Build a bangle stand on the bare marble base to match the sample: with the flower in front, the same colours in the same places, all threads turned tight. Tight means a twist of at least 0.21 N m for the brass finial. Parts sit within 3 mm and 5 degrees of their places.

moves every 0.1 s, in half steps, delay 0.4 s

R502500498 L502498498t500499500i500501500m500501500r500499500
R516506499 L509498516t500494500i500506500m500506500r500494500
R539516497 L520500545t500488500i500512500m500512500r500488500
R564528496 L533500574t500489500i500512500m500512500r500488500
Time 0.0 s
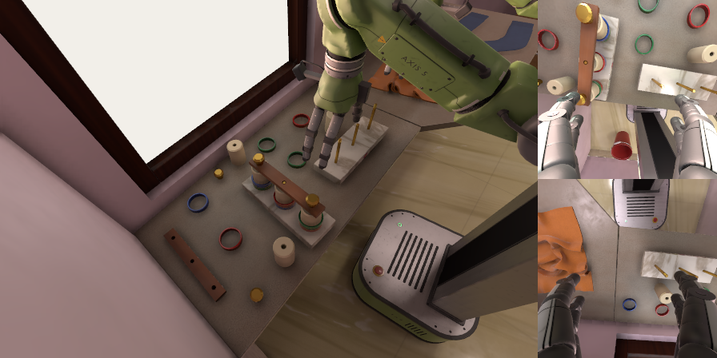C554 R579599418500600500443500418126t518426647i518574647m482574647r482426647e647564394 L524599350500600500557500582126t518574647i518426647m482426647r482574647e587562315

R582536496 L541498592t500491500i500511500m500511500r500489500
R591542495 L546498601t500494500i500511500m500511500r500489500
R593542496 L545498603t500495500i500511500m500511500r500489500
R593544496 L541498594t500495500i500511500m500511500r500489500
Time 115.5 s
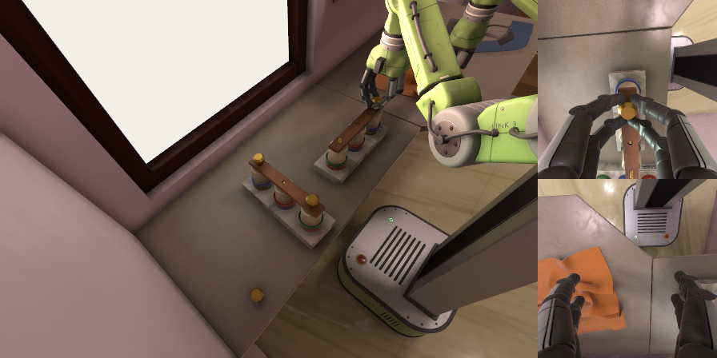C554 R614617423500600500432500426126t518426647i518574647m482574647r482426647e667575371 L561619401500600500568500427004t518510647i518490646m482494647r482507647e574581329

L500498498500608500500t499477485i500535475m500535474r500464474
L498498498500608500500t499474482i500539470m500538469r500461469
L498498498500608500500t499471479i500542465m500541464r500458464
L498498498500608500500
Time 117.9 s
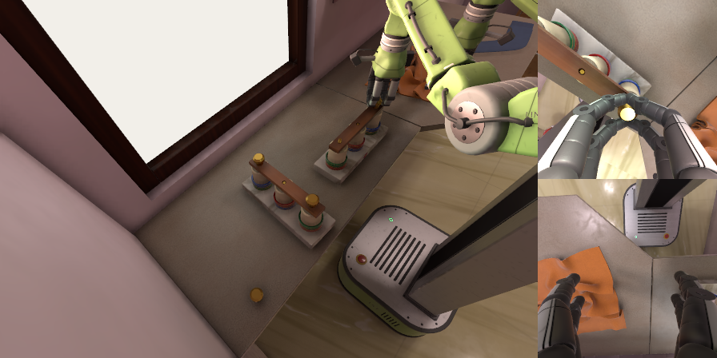C554 R615617423500600500432500426126t518426647i518574647m482574647r482426647e667576371 L562619400500600500519500598000t519503644i518494645m482496645r482506645e574569326

L500498502500608500500
L500498500500608500500t499475483i500539471m500538470r500461470e500494500
L500498500502608500500t499488493i500523487m500521486r500477486e500496498
L500498500500586500500t499505501i500500499m500498499r500500499
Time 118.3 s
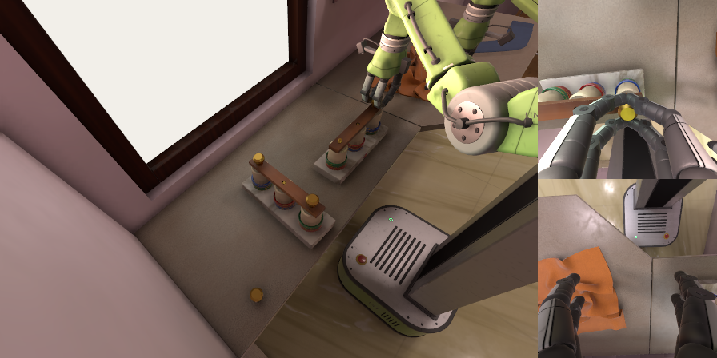C554 R614617423500600500432500426126t518426647i518574647m482574647r482426647e667576371 L562619400500600500582500557000t519503644i518494645m482496645r482506645e574569326

L500498500500544500500t499511503i500492502m500489502r500509502
Lr500508501
Lt499508502i500491502m500491502r500508502
L500500498500500500500t499504501i500495501r500506501
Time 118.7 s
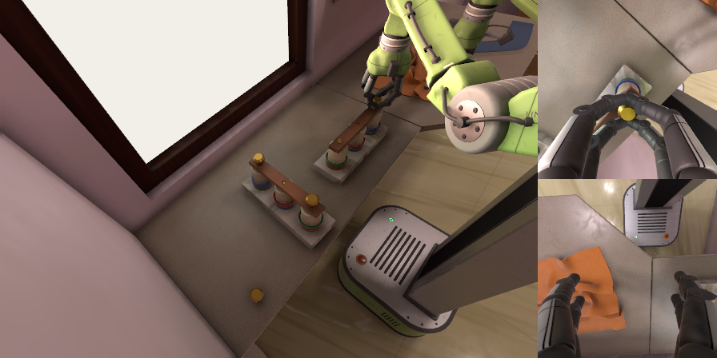C554 R614617423500600500432500426126t518426647i518574647m482574647r482426647e667576371 L562619400500600500599500483000t520503644i518494645m482496645r482506645e574569326

Lt500501500i500498500m500499500r500503500
L500500500r500501500
L500500500500476500500i500501500r500499500
L500500498500434500500
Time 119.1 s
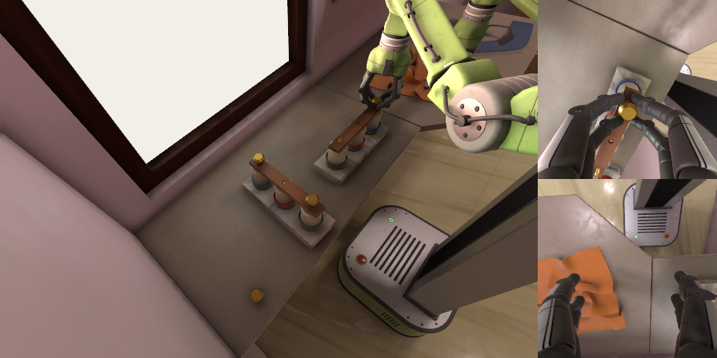C554 R614617423500600500432500426126t518426647i518574647m482574647r482426647e667576371 L561619401500600500593500464011t519514647i518487646m482487647r482513646e574568326

L500500498500404500500
L500498500500392500500
L500498500500390500500
L500498500500390500500
